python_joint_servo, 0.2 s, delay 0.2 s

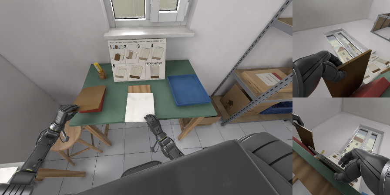R joints -26 10 -17 94 5 36 -4, 395 -103 16, 87 26 -42, 40 12 91, 25, tips 13 20 104, 18 58 105, 3 59 105, -10 59 102, -23 61 92. L joints 18 38 -28 53 -5 68 48, 547 277 91, 65 -70 -29, -20 22 -96, 2, tips 14 -32 103, 17 -48 104, 5 -46 104, -10 -42 101, -22 -44 91. Torso joints 731. Base. Camera 123 -20 633, 57 -17 -80, -28 -96 0
right.servo_j([-0.447, 0.174, -0.295, 1.640, 0.094, 0.622, -0.067])
right.gripper.move(0.025)
right.move_thumb(0.013, 0.020, 0.104)
right.move_index(0.018, 0.058, 0.105)
right.move_middle(0.003, 0.059, 0.105)
right.move_ring(-0.010, 0.059, 0.102)
right.move_little(-0.023, 0.061, 0.092)
left.servo_j([0.315, 0.658, -0.490, 0.928, -0.081, 1.189, 0.846])
left.gripper.move(0.002)
left.move_thumb(0.014, -0.032, 0.103)
left.move_index(0.017, -0.048, 0.104)
left.move_middle(0.005, -0.046, 0.104)
left.move_ring(-0.010, -0.042, 0.101)
left.move_little(-0.022, -0.044, 0.091)
torso.move(0.731)
base.move(0.000, 0.000, 0.000)

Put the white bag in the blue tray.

right.servo_j([-0.433, 0.176, -0.293, 1.633, 0.098, 0.618, -0.060])
right.move_index(0.018, 0.059, 0.105)
right.move_ring(-0.010, 0.060, 0.102)
left.servo_j([0.365, 0.633, -0.564, 0.798, -0.159, 1.167, 0.845])
left.gripper.move(0.000)
left.move_thumb(0.011, -0.062, 0.088)
left.move_index(0.016, -0.028, 0.094)
left.move_middle(0.004, -0.037, 0.100)
left.move_ring(-0.009, -0.035, 0.098)
